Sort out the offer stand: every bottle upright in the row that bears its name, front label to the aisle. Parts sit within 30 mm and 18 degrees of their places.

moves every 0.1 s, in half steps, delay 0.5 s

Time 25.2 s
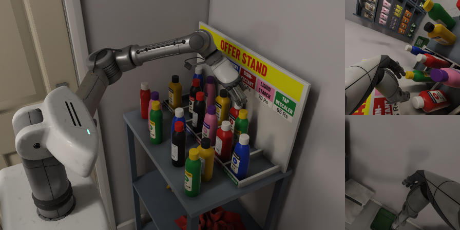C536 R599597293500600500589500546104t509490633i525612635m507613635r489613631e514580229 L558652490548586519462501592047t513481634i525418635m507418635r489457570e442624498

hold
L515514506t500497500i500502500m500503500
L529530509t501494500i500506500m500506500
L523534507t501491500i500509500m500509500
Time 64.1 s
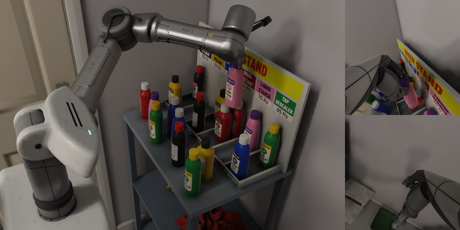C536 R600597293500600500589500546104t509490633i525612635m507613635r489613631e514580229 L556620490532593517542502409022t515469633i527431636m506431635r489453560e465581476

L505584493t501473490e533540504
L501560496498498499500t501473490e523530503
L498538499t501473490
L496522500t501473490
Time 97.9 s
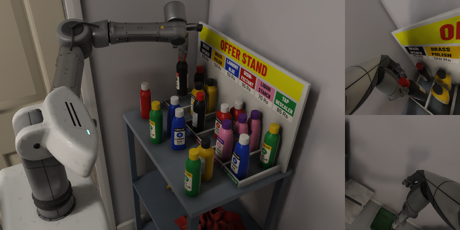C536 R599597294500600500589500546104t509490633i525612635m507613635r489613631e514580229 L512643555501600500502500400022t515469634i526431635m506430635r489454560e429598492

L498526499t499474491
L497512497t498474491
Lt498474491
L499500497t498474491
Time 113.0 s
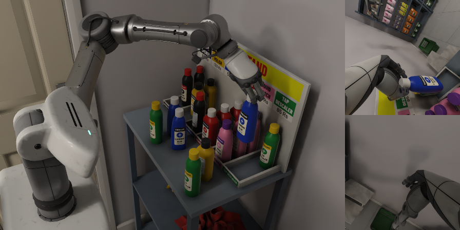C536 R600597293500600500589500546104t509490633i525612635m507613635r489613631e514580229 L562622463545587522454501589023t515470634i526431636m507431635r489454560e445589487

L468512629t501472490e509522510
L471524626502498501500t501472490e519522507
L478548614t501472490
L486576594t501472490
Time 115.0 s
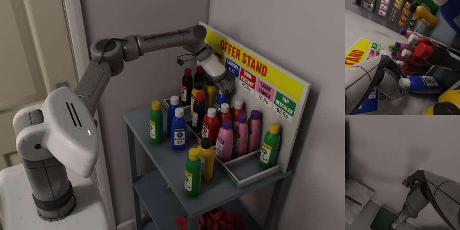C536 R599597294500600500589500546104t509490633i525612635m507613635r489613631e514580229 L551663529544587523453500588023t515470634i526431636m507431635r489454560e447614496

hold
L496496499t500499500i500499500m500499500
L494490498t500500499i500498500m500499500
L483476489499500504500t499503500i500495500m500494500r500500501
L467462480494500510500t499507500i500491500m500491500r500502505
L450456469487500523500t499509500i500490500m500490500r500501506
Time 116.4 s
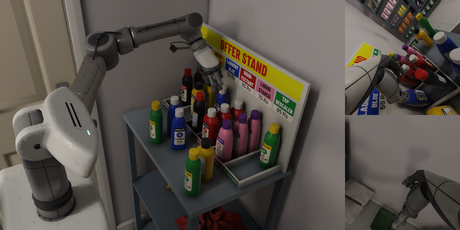C536 R599597294500600500589500546104t509490633i525612635m507613635r489613631e514580229 L535654519518598509453501588047t513481634i526417636m507418636r489456569e444606494

hold
hold
hold
hold
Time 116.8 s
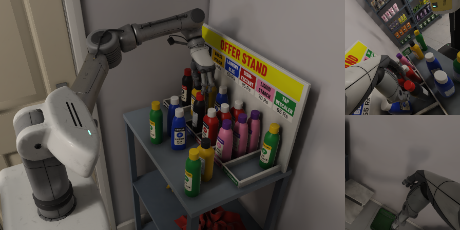C536 R599597294500600500589500546104t509490633i525612635m507613635r489613631e514580229 L527653516501600500453500588047t513481634i526417636m507418636r489456571e446606494

L499500497
hold
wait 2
L498518499t501496500i500505500m500504500
L498538499t501493500i500508500m500508500
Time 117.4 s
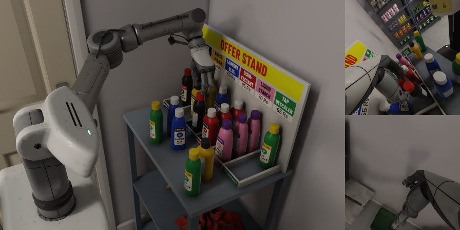C536 R599597294500600500589500546104t509490633i525612635m507613635r489613631e514580229 L527653516500600500453500588047t513481634i526417636m507418636r489456571e447606494

L498540499t502490500i500511500m500510500
L498528499t502489500i500511500m500511500
L497516497t502491500i500507500m500506500
L497508497t500501500i500503499m500500499
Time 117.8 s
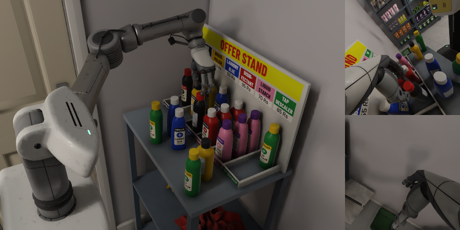C536 R599597294500600500589500546104t509490633i525612635m507613635r489613631e514580229 L528655515500600500453500588046t514480634i526418636m507418636r489456571e446606494

Lt501491497i499506498m500505497r500500499
Lt502479493i498511496m500510496r500500497
Lt503470489i497514495m500514495
L498500499t503472490r500500497
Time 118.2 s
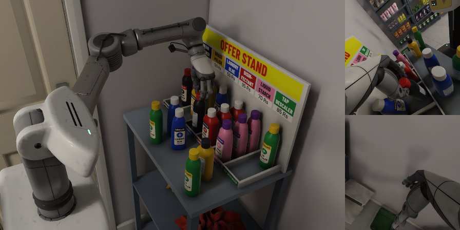C536 R600597294500600500589500546104t509490633i525612635m507613635r489613631e514580229 L528661515500600500453500588025t515470635i526430636m507429636r489456571e446609495

Lt503472490i498514496m499514495r500500497
Lt503472490r500500497
L498490499t503472490r500500497
L498478499t502472490i497514495r500499497
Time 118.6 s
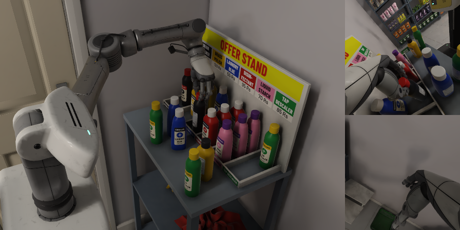C536 R600597294500600500589500546104t509490633i525612635m507613635r489613631e514580229 L528662515500600500453500588022t515469634i526432635m507430635r489456569e446609495

L499454497t502472489r500499497e511480494
L497438497t502472490r500499497e513474490
L497450497t502472490
Lt502472490r500499498
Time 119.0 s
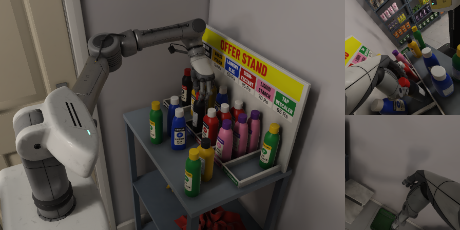C536 R599597294500600500589500546104t509490633i525612635m507613635r489613631e514580229 L528661515500600500453500588022t515469634i526432635m506430635r489456565e446609495

Lt502472490
Lt502473490r500498499
Lt502473490
Lt502473490
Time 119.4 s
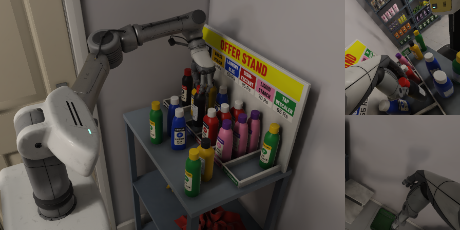C536 R599597294500600500589500546104t509490633i525612635m507613635r489613631e514580229 L527652515500600500453500588022t515469634i526432635m506430635r489455561e447605493

L497494497t502473490
L497494497t502473490
Lt502473490
Lt502473490
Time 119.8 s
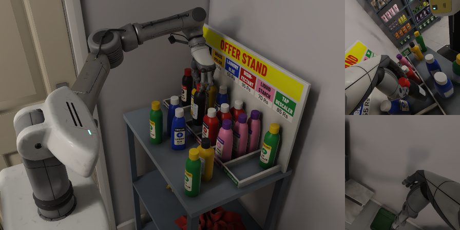C536 R600597294500600500589500546104t509490633i525612635m507613635r489613631e514580229 L528652516500600500453500588022t515469634i526432635m506430635r489453560e447605493

Lt502473490
Lt501473490
L496496500500494500500t501473490
L490494509498482499500t501473490
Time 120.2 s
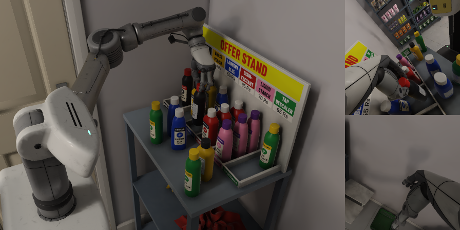C536 R600597294500600500589500546104t509490633i525612635m507613635r489613631e514580229 L528652515500600500453500588022t515469634i526432635m506430635r489453560e447605493

L484494517498464499500t501473490
L480492524498444499500t501473490
L474490528500432500500t501473490
L471490529501426498500t501473490e415484496
L474492528501424498500t501473490e418484491
L474492526501424498500t501473490e425488489
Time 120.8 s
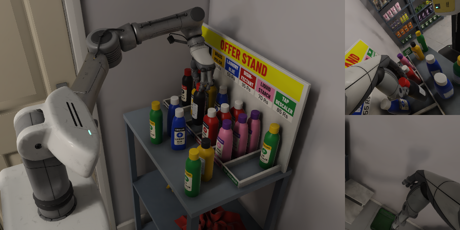C536 R600597294500600500589500546104t509490633i525612635m507613635r489613631e514580229 L527652517500600499445501584022t515469634i526432635m506430635r489453560e442605494

L474492526501424498500t501473490m500513495
L474492526501424498500t501473490
L475494525503426499500t501473490
L477494525503426499500t501473490
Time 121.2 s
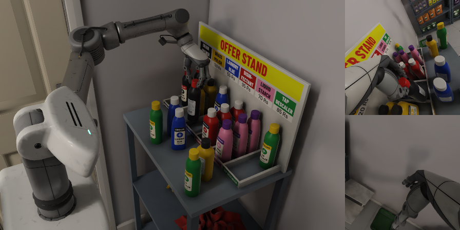C536 R599597294500600500589500546104t509490633i525612635m507613635r489613631e514580229 L522651523500600499412501548022t515469634i526432635m506430635r489453560e425602493

L481494527503424499500t500473490
L482496529500424500500t500473491i498513496
L484496530500424500500t500473491
L484496530502426501500t500473491
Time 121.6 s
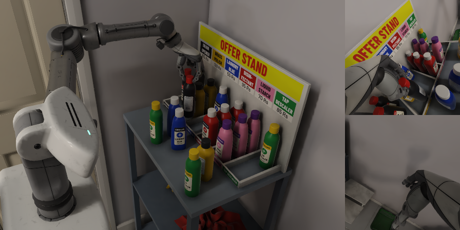C536 R599597294500600500589500546104t509490633i525612635m507613635r489613631e514580229 L517650529501600499400501494022t515469634i526432635m506430635r489453560e411602491

L484496530504426501500t500474491e525490503
L483496532502424501500t500474491m500513495
L485494533502424501500t500475491
L483496532502424501500t500475491m500512495
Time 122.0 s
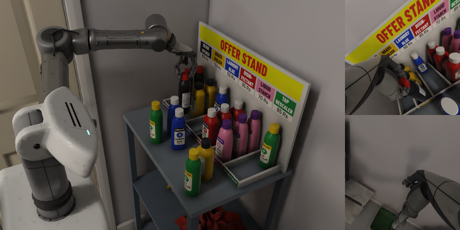C536 R599597294500600500589500546104t509490633i525612635m507613635r489613631e514580229 L513650536501600499418501443022t515469634i526432635m506430635r489453560e408603490

L482494534502424501500t500475491i498512496
L481494536501424503500t500476491
L483502538501428503500t500475491e576490504
L488518540501432503500t500475491e580498504
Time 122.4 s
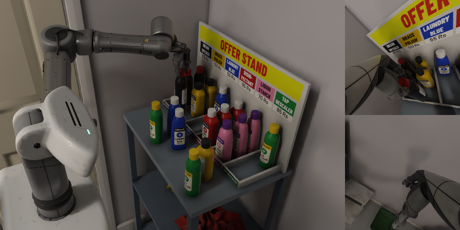C536 R599597294500600500589500546104t509490633i525612635m507613635r489613631e514580229 L509650543501600500460500408022t515469634i526432636m507430635r489453560e413601491

L492530536503446503500t500474491i498513496m499513495e572504503
L493542523503464503500t500474491
L494540510502482501500t500474491
L495528502t500474491
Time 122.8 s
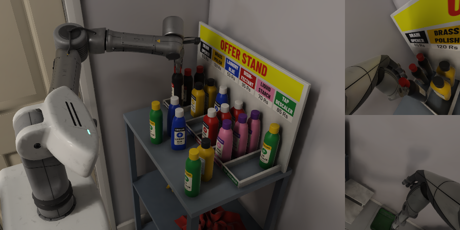C536 R599597294500600500589500546104t509490633i525612635m507613635r489613631e514580229 L506650550501600500513500401022t515469634i526432636m507430635r489453560e425600493

L496514499500498500500t500474491
L499504497t500475491
Lt500475491
Lt500475491
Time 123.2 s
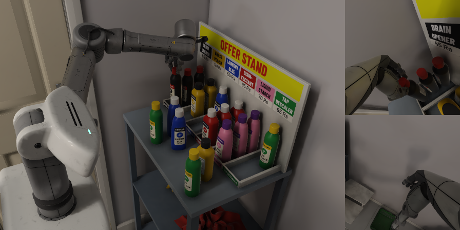C536 R600597294500600500589500546104t509490633i525612635m507613635r489613631e514580229 L504659557500600501546501411022t515469634i527432636m507430635r489453560e435602493

Lt500475491
Lt500487496i498506498m500507497
Lt500499500i500500501m500501500
L498498499t500501500i500499500m500499500
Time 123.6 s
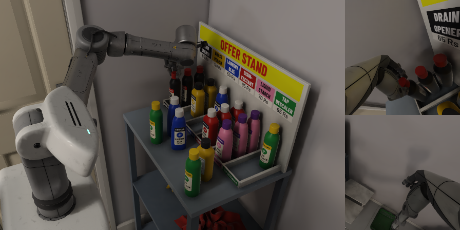C536 R599597294500600500589500546104t509490633i525612635m507613635r489613631e514580229 L504662557500600501547501412022t515469634i527432636m507430635r489453560e436603494

hold
L498494499i500499500m500499500
L496488499t500500499i500498500m500499500
L496472494502504501500t499504500i500494500m500495500
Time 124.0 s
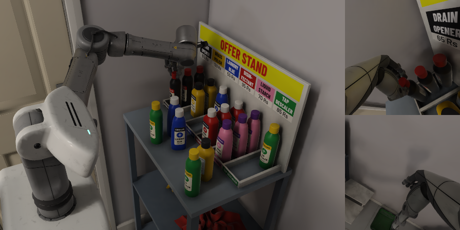C536 R599597294500600500589500546104t509490633i525612635m507613635r489613631e514580229 L504662557500600501547501412023t515470634i526432636m507430635r489453560e436603494

L493450484502510501500t499508500i499491500m500492500r500502505
L490444460502522501500t498510500i499490499m500491499
L491454430500538500500t499506500r500501506
L492472406498550499500t500502500m500497500r500501506
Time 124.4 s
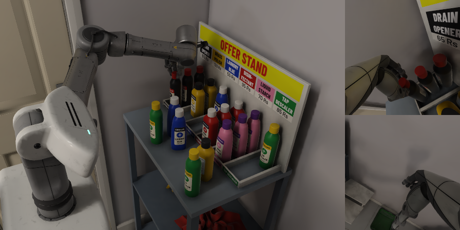C536 R600597294500600500589500546104t509490633i525612635m507613635r489613631e514580229 L504661558500600501547501412027t515472634i527430636m507428636r489453560e435603494

L495490393498554499500i500499500r500501505
L498502387497556501500r500502504
L500508388496556500500r500501502
L499514394496552500500
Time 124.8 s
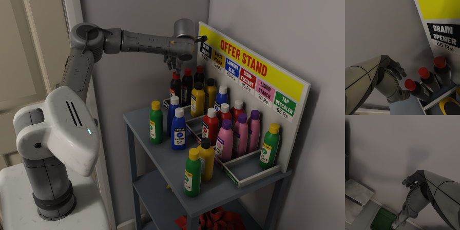C536 R600597294500600500589500546104t509490633i525612635m507613635r489613631e514580229 L503652552499600502536502407044t514480634i526420635m507420635r489455564e426600493

L498516402496548500500
L499516422496538500500
L500514446496526500500
L501510470497516501500
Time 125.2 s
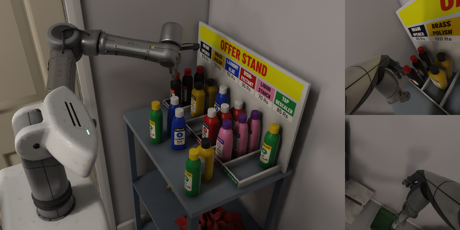C536 R599597294500600500589500546104t509490633i525612635m507613635r489613631e514579229 L503650530500600502498502400047t513481634i526418635m507418635r489457571e410601491

hold
hold
hold
L496498499
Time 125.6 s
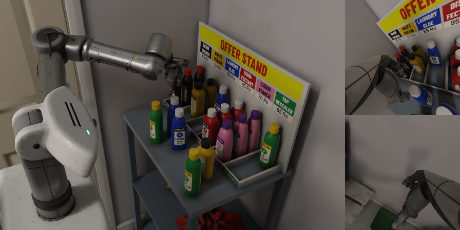C536 R599597293500600500589500546104t509490633i525612635m507613635r489613631e514579229 L503654512500600501467501405047t513481634i526418635m507418635r489457571e403603489

L497510497t500497500i500503500m500504500
L499530497t501494501i500506501m500507500
L499538497t501491501i500509501m500510500
L498534499t502489500i500511500m500511500
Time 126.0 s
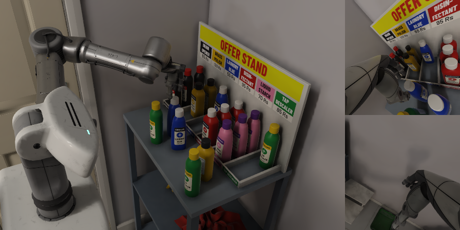C536 R600597294500600500589500546104t509490633i525612635m507613635r489613631e514580229 L503655509500600500463500407047t513481634i526418635m507418635r489457571e403603489

L498522499t502490500i500507500m500505500
L498514499t501495500i500500499m500506500e504496500
Lt500495498i499505498m500503498
Lt501485495i498511497m500509496r500500497
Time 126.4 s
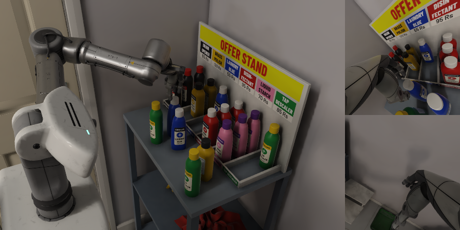C536 R599597293500600500589500546104t509490633i525612635m507613635r489613631e514580229 L503659509500600500463500407038t514477634i526422636m507423636r489457571e403604490

L499502497t502474490i498516496m499513494
Lt503471490i498516496r500500497
Lt503471489i497516495m499513495r500500497
Lt502472490r500500497
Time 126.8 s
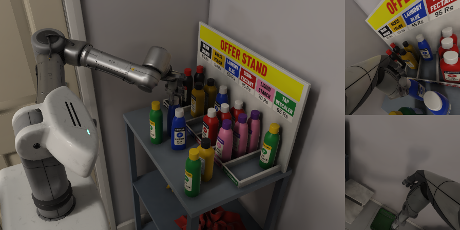C536 R599597294500600500589500546104t509490633i525612635m507613635r489613631e514580229 L503663509500600500463500407025t515469635i526427636m507430636r489457571e403604490

L498494499t502472490r500500497
L498486499t502472490r500499497
L498466499t502472490r500499497
L496442499t502472490m500512495r500499497
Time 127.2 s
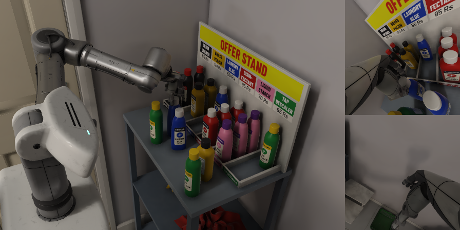C536 R600597294500600500589500546104t509490633i525612635m507613635r489613631e514580229 L503663509500600500463500407022t515468634i527430636m506431635r489457568e403604490

L497444497t502473490
L499466497t502473490i498516495r500499498
Lt502473490
Lt502473490r500498499
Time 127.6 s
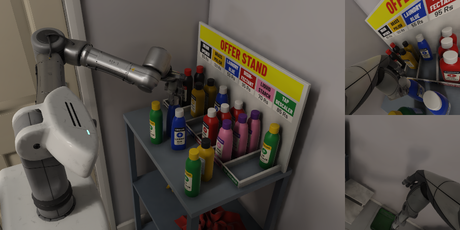C536 R600597294500600500589500546104t509490633i525612635m507613635r489613631e514580229 L503662509500600500463500407022t515469634i525430636m506432635r489456564e403603489

Lt501473490
L496496499t501473490
L498494499501502498500t501474490
L504494500501510498500t501474490m500511495
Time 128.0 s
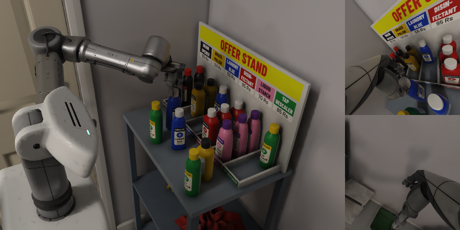C536 R599597293500600500589500546104t509490633i525612635m507613635r489613631e514580229 L503653509500600500463500407022t515469634i526430636m506432635r489455561e403602489

L512494503501522498500t501474490
L527494509501540498500t501473490m500512495
L542494514501556498500t501472490
L549494517501564498500t501472490
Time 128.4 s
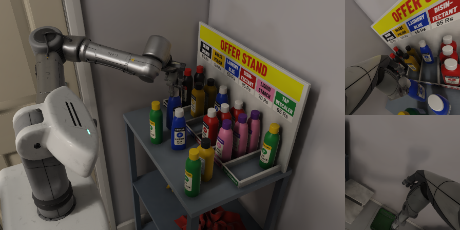C536 R599597294500600500589500546104t509490633i525612635m507613635r489613631e514580229 L503654509500600500463500407022t515469634i526430636m506432635r489453560e403602489

L551492518501566498500t501472490
L553492519501568498500t501472490
L555494520501570498500t501473490e546484508
L553496519499570497500t501473490
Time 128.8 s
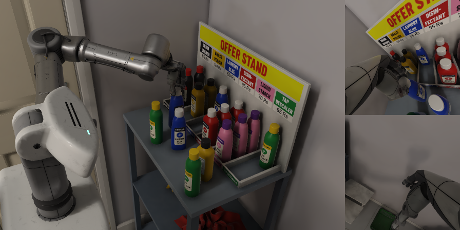C536 R599597294500600500589500546104t509490633i525612635m507613635r489613631e514580229 L507653510500600500444501417022t515469634i526430636m506431635r489453560e402603489

L555494520501568498500t501473490
L555500520500568500500t501473490
L555502518500568500500t501473490
L550514516501562498500t500473490
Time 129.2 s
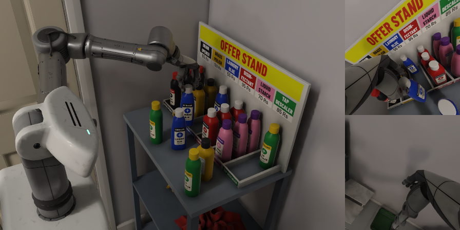C536 R599597294500600500589500546104t509490633i525612635m507613635r489613631e514580229 L519653515500600500411500454022t515469634i526430636m507431635r489453560e409601490

L544524513501552498500t500473490
L528532511501536498500t500473490
L515534506501522498500t500473490e546518503
L504528501t500473490
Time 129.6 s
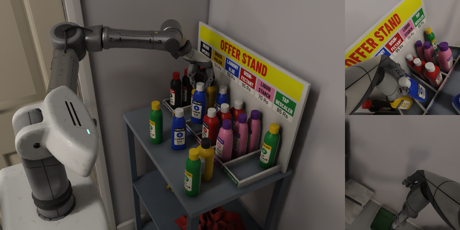C536 R599597294500600500589500546104t509490633i525612635m507613635r489613631e514580229 L531653519500600499400500502022t515469634i526430636m507431635r489453560e426600493

L500518500t500473490
L497508497t500473490
Lt500473490
Lt500473490
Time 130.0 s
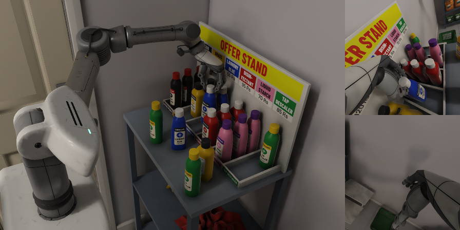C536 R600597294500600500589500546104t509490633i525612635m507613635r489613631e514580229 L539659522501600499406501535022t515469634i526430636m507431635r489453560e439605494

Lt500473490
L498498499t500479493i498512496m500509496
Lt500493498i499504499m500503499
L498496499t500501500i500499500m500499500
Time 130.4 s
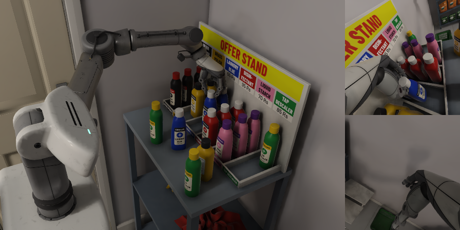C536 R599597294500600500589500546104t509490633i525612635m507613635r489613631e514580229 L539663522501600499407501537022t515469634i526430636m507431635r489453560e440606495

hold
L499494497i500499500m500499500
L497490497t500500499i500499500m500499500
L496480494500502500500t500502500i500497500m500497500
L493464480499506502500t499506500i500494500m500493500r500501503
L489452457497514501500t498509501i500492500m500490500r500501505
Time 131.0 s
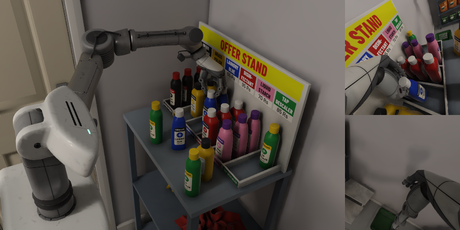C536 R599597294500600500589500546104t509490633i525612635m507613635r489613631e514580229 L540663523501600499407501537026t515471634i526428636m507430635r489453560e440606495

L485458423495526502500t499508500i499493500m500491500r500501506
L484470395492534503500m500495500r500501506e493484495
L485486382491540505500r500501505e502486494
L487494376491542507500r500502504
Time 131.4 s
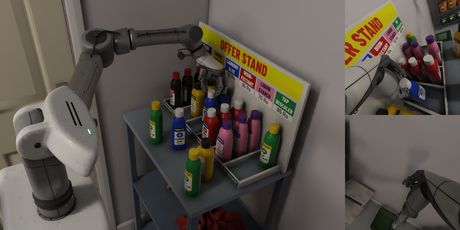C536 R599597294500600500589500546104t509490633i525612635m507613635r489613631e514580229 L539659521500600499408501539031t515473634i526425636m507426635r489453561e440605494

L488502374493542508500
L488504374493542508500
L488508374493542508500r500500501e532496496
L488510374493542508500e541494495
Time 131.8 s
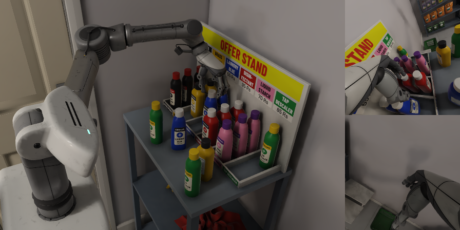C536 R599597294500600500589500546104t509490633i525612635m507613635r489613631e514580229 L536653501498600495419501559047t513481634i525418636m507418635r489455568e437601493

L487512383493540508500e545496494
L486514400494536509500e543500494
L488516426497526507500
L491514453498516506500
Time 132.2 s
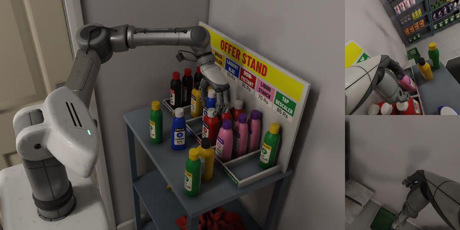C536 R600597294500600500589500546104t509490633i525612635m507613635r489613631e514580229 L534654475491599493440500580047t513481634i525418636m507418635r489457571e440601493

L494508478497508501500
hold
hold
hold
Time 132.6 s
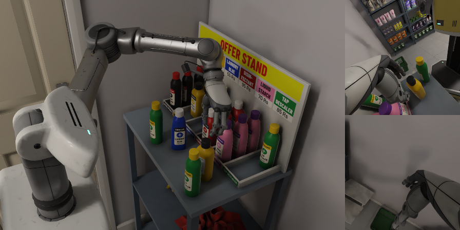C536 R600597293500600500589500546104t509490633i525612635m507613635r489613631e514580229 L531657454483598494462499593047t513481634i525418636m507418635r489456571e448600491

hold
hold
hold
L497500501
